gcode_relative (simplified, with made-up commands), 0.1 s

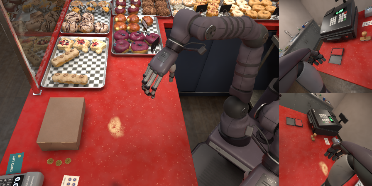R 406 -429 255, 0 0 -100, 100 -2 0, 100, tips 15 -15 139, 21 99 141, 4 100 141, -13 100 136, -27 102 121. L 563 -32 219, 0 0 -100, -100 0 0, 114, tips 15 24 137, 21 -109 141, 4 -109 140, -13 -110 136, -28 -111 118. Camera 898 -130 848, -51 -42 -75, -68 73 5

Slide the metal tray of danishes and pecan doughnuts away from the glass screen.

T1 G91 G1 X-0.2 Y-20.3 Z-7.8 A-0.1 B0.6 C-1.7 S77.9
T1 M100 (thumb) 0.1 3.0 0.1
T1 M100 (index) 0.0 -7.5 -0.1
T1 M100 (middle) 0.0 -6.4 0.0
T1 M100 (ring) 0.0 -6.5 -0.1
T1 M100 (little) 0.5 -2.7 0.4
